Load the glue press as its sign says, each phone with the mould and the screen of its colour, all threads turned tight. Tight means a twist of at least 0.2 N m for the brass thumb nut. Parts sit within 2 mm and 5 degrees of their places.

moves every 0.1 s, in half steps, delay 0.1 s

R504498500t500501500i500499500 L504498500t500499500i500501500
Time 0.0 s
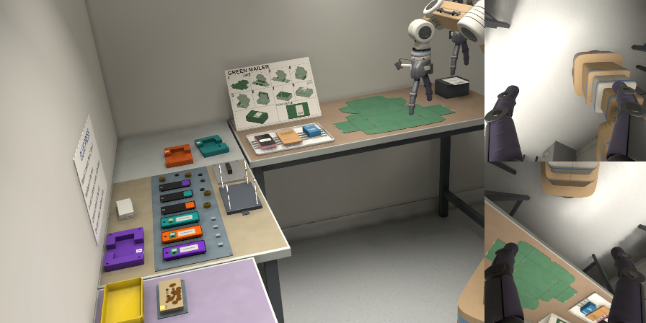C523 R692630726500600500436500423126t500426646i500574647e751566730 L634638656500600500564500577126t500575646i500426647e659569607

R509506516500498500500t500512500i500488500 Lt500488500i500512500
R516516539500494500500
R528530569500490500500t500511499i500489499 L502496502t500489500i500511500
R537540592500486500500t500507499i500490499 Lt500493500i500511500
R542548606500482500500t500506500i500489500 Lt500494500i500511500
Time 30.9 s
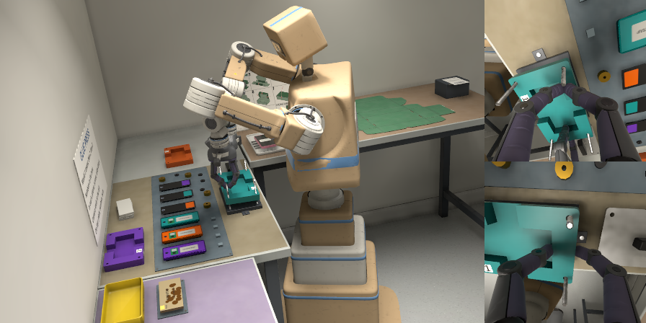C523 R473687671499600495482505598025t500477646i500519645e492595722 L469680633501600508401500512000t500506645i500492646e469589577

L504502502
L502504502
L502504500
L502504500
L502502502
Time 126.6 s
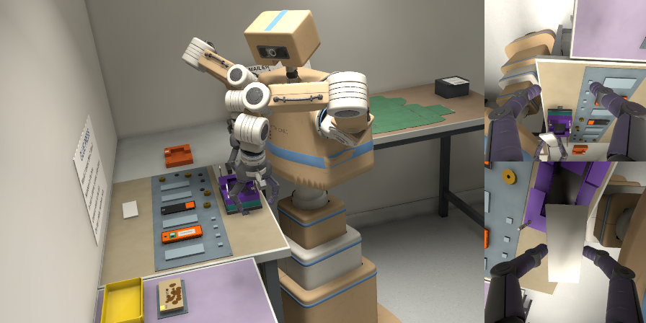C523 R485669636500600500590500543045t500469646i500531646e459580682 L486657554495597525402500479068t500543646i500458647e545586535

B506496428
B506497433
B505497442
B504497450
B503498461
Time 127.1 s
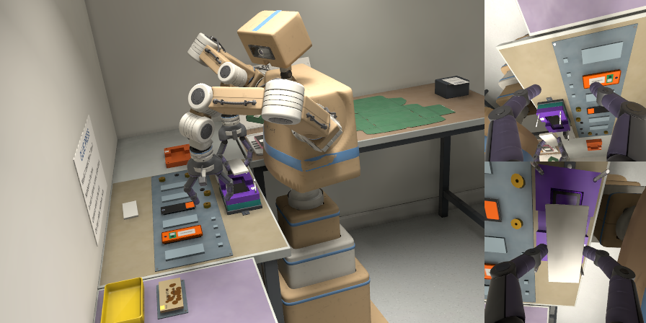C523 R478669648500600500597500523045t500469646i500531646e462580697 L461657568500597525400500500068t500543646i500458647e518586537

B502499473
B501499486
hold
hold
R502502502 B500500500
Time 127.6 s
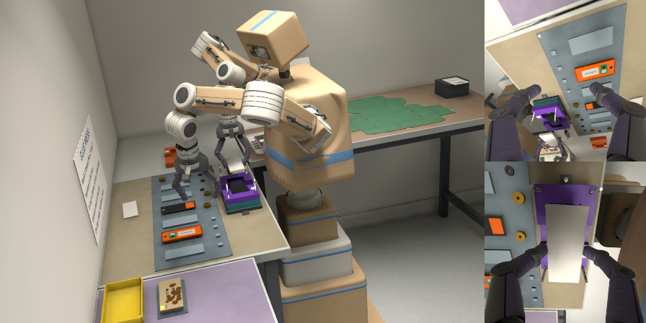C523 R476669652500600500599500516045t500469646i500531646e465580704 L454657574502597525400500507068t500543646i500458647e506586539

R502522500
R502544498500498500500
R502558498
R502560498498498500500
R502546498
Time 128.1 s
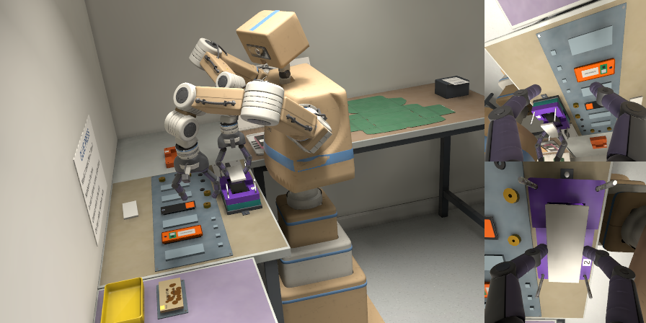C523 R476681652500600500599500517045t500469646i500531646e461587699 L454657574502597525400500507068t500543646i500458647e506586539

R502530500
R502514502e492518494
hold
hold
hold
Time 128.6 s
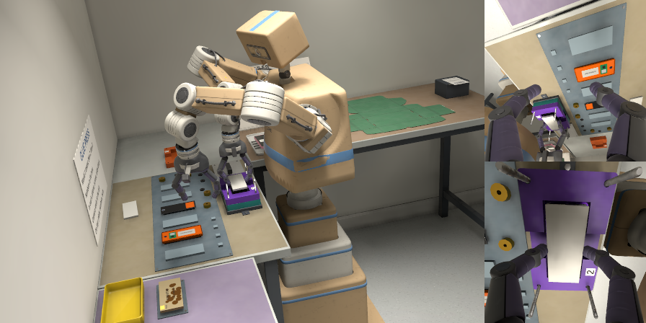C523 R477685651500600500599500517045t500469646i500531646e460590698 L454657574502597525400500507068t500543646i500458647e506586539

hold
R502506502
R502514502500498500500e490522493
R502514502e488526493
R502510502e490520497
Re494514498
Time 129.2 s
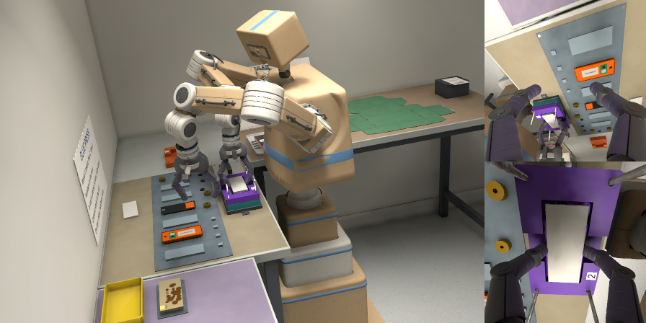C523 R477688651500600500598500518045t500469646i500531646e458594697 L454657574502597525400500507068t500543646i500458647e506586539

hold
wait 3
Rt500504499i500495499
Rt500500499i500499500
R502494502t500498500i500502500
R502488502t500496500i500504500
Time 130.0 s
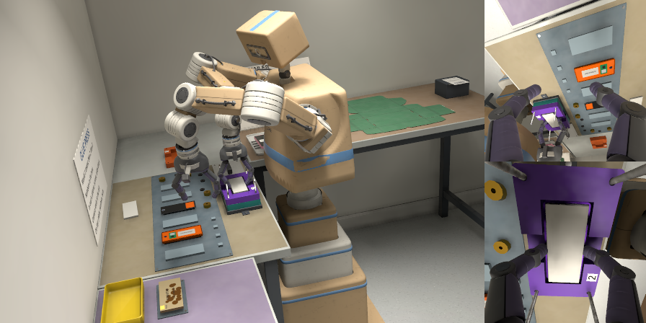C523 R477688651500600500598500518047t500467646i500531646e458595697 L454657574502597525400500507068t500543646i500458647e506586539

R500466502t500494500i500506500
R498442506500502500500
R485420527500512500500t500497500
R471416550500522500500
R450448579500536500500
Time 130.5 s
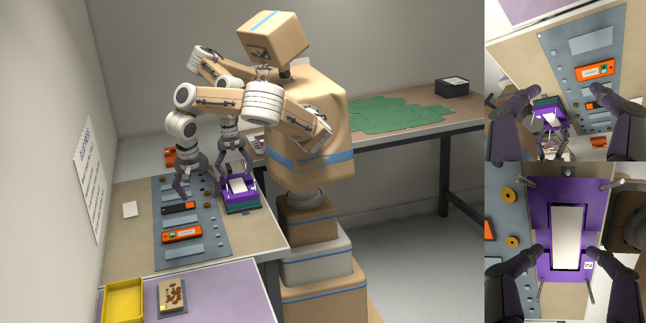C523 R475677653500600500599500514059t500462646i500537646e459589702 L454657574502597525400500507068t500543646i500458647e506586539

R433488602500548500500e478488605
R426512612502552500500t500501500e482496611
R428518614502552500500e484510609
R428522612502554500500e486524607
R426522612502554500500e494528604
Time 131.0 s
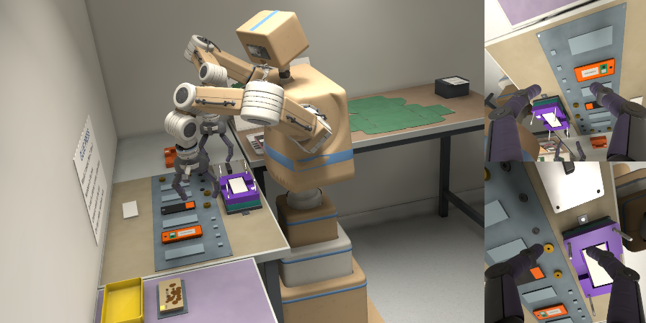C523 R457674681500600499595500470059t500462646i500537646e453587736 L454657574502597525400500507068t500543646i500458647e506586539

R426524614502554500500e507520598
R426522614502552502500e515514587
R428520610500552502500e516520579
R426520612500552502500
R424522614502554502500
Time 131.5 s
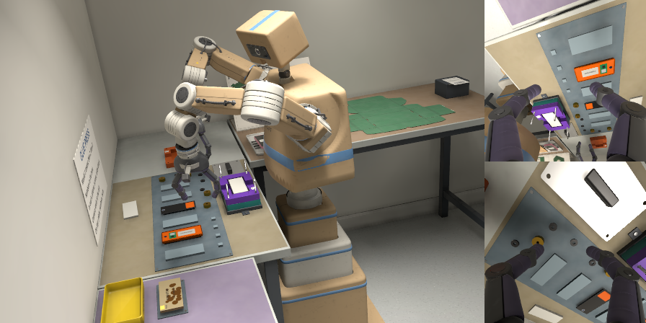C523 R439680707501600499573499432058t500462646i500537646e456592756 L454657574502597525400500507068t500543646i500458647e506586539

R424522612502554502500
R428522606502552502500
R433520600502548502500
R442520585502540502500e499518510
R455520566502530502500
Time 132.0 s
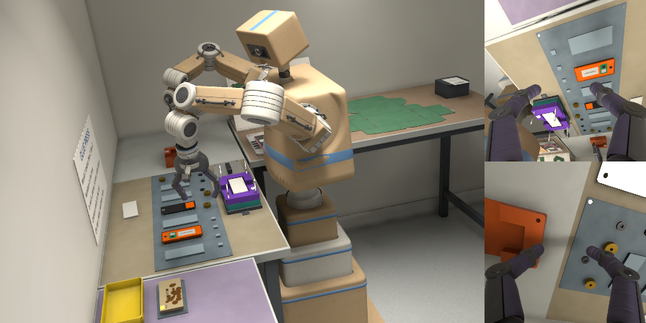C523 R420686735501600499534498406058t500462646i500537646e459601769 L454657574502597525400500507068t500543646i500458647e506586539

R470516540502518504500
R485514521502512502500
R496508508
R500502502
hold
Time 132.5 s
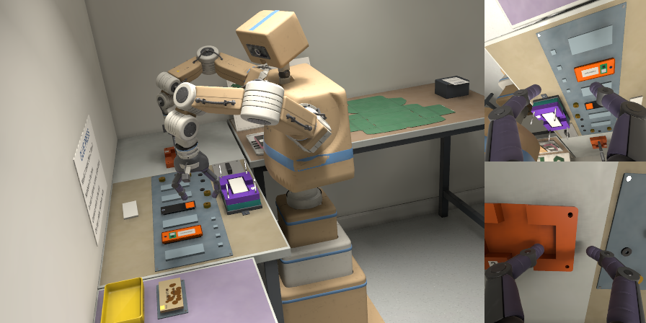C523 R413691746501600500518499402058t500462646i500537646e458604770 L454657574502597525400500507068t500543646i500458647e506586539

hold
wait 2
R502496496
hold
R502496496
hold
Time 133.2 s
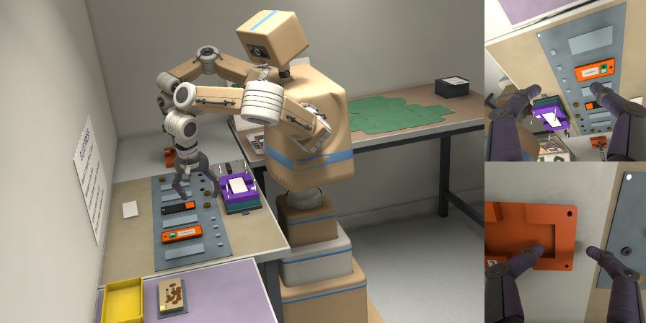C523 R413691745500600500518500402058t500462646i500537646e458604770 L454657574502597525400500507068t500543646i500458647e506586539

hold
hold
R504516502500500502500t500505500i500495500
R506534504
R504536504t500505500i500495500
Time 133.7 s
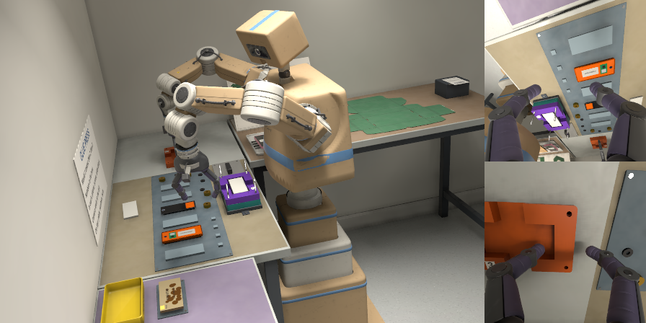C523 R413694745500600500518500402054t500464646i500536646e458604770 L454657574502597525400500507068t500543646i500458647e506586539

R502524502t500505500i500495500
R502510500t500502500i500497500
R504502500t500506499i500492499
Rt500502500i500498500
Rt500505499i500493499
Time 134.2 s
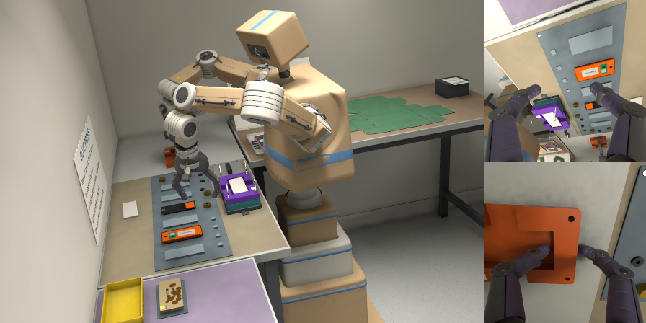C523 R413699746500600500518500402039t500472646i500527646e457608771 L454657574502597525400500507068t500543646i500458647e506586539

Rt500499501i500502501
hold
hold
Rt500499500i500501500
hold
R502498502
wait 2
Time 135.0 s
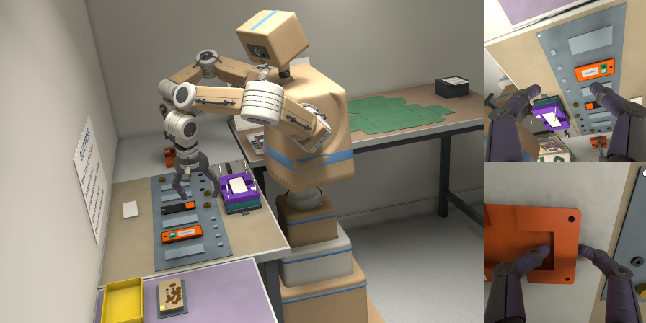C523 R413699746500600500518500402041t500471646i500529647e457608771 L454657574502597525400500507068t500543646i500458647e506586539

hold
R502496498t500505500i500495500
R502496496
Rt500505500i500495500
Rt500505500i500495500
Rt500505500i500495500
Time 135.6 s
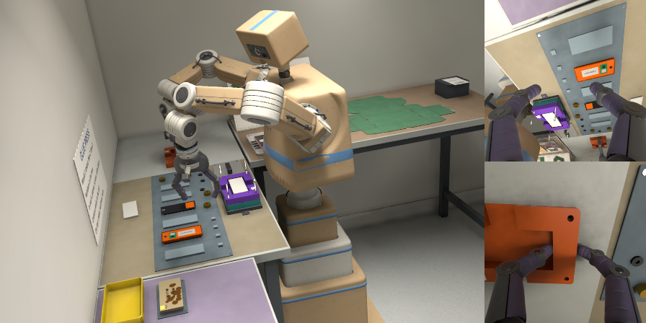C523 R413699745500600500518500402031t500476646i500524647e457608771 L454657574502597525400500507068t500543646i500458647e506586539

Rt500501500i500495500
Rt500506498i500492498
Rt500517493i500477490
Rt500527488i500465481
Rt500529486i500462478
Ri500462479
hold
R502494500
R502490500t500527487
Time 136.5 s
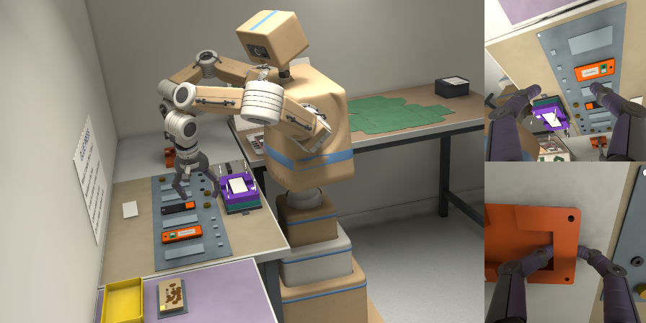C523 R413699745500600500518500402024t500479645i500520646e457608771 L454657574502597525400500507068t500543646i500458647e506586539

R502484500
R504474498502498500500
R509462483502488500500
R516450461502472502500
R527450434502452502500
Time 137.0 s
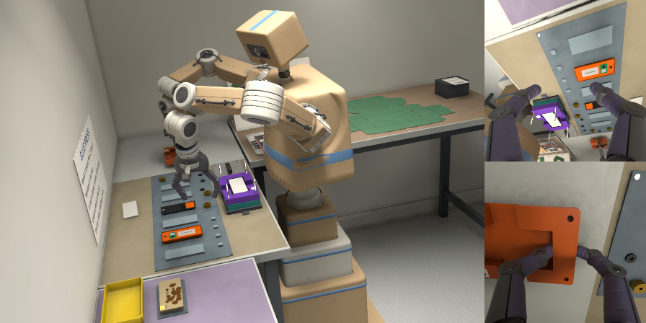C523 R413694744500600500521500402024t500479646i500520646e458605770 L454657574502597525400500507068t500543646i500458647e506586539

R535452414502434502500
R541460408504426500500
R543464408504422502500
R547466411502420502500
R550468417500420502500e495466452
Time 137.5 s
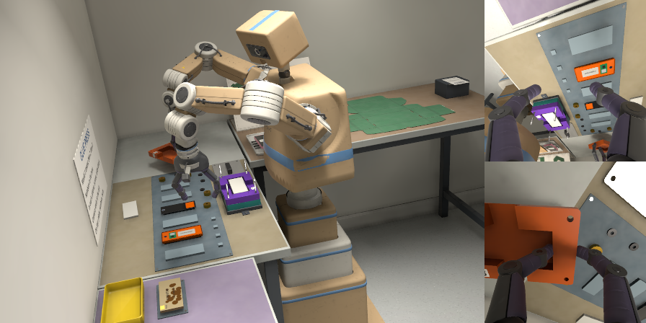C523 R423683721498600501576503435024t500479646i500520646e456596760 L454657574502597525400500507068t500543646i500458647e506586539

R552468423500422502500
R552470427500422502500
R554472431500420502500
R555474437500422502500
R555474443500422502500
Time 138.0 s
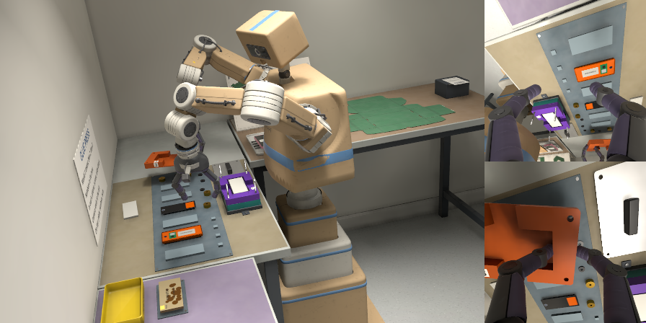C523 R436676701496600499600504502024t500479646i500520646e456588749 L454657574502597525400500507068t500543646i500458647e506586539

R557474445500422502500e508472462
R559476449498422502500e510472465
R560478455498422502500e510476469
R560478457498424500500e510480471
R562478457498422500500e510482469
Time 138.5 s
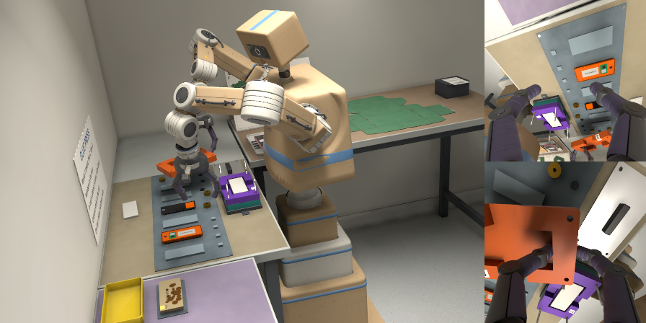C523 R450671688496600497578505562024t500479646i500520646e458582742 L454657574502597525400500507068t500543646i500458647e506586539

R560478459498422500500e510482469
R560478459498422500500e512482467
R558480459496426500500e512484467
R554484463496432500500e510488469
R545490472496444500500e507494474
